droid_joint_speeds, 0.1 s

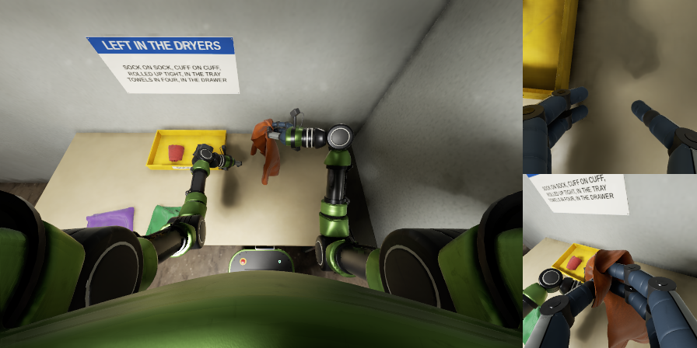R joints 1 3 123 74 -91 66, 552 -40 1248, 67 57 -48, 55 -81 -20, 0, tips 0 -8 146, 12 6 147, -12 6 147. L joints 4 12 67 52 -70 66, 605 161 880, 34 -11 -93, 2 -99 12, 49, tips 0 34 146, 12 -33 147, -12 -32 147. Torso joints 798. Base. Head 0 63. Camera 97 0 1784, 45 0 -89, 0 -100 0

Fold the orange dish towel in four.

[-0.02, -0.03, 0.04, 0.00, -0.01, -0.01, 1.00, 0.000, 0.000, 0.000, 0.000, 0.000, 0.000, 0.000, 0.000, 0.000, 0.04, 0.05, -0.09, 0.11, -0.04, 0.53, 0.61, 0.000, 0.000, 0.000, 0.000, 0.000, 0.000, 0.000, 0.000, 0.000, 0.000, 0.000, 0.000, 0.00, 0.00, 0.00]
